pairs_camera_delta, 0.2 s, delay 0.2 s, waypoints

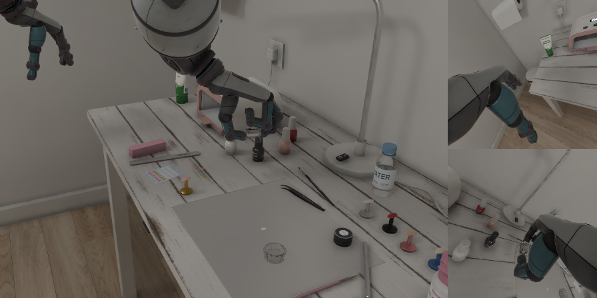R 67 -22 1009, 15 93 34, 99 -15 0, 18, tips 25 31 134, 26 83 135, 8 56 79. L -460 -220 1213, -1 90 44, -33 42 -85, 119, tips 21 13 152, 30 -130 154, 6 -130 154. Camera 524, 1 -90 -44

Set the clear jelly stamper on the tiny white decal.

R: position x=+8 y=+47 z=-91 rotation rx=+0.0 ry=-1.1 rz=+0.0 grip=-15 thumb thumb_x=+0 thumb_y=+4 thumb_z=-2 index index_x=+1 index_y=-6 index_z=-2 middle middle_x=+0 middle_y=-1 middle_z=+1 | L: position x=+0 y=+0 z=+0 rotation rx=+0.1 ry=-0.1 rz=+0.0
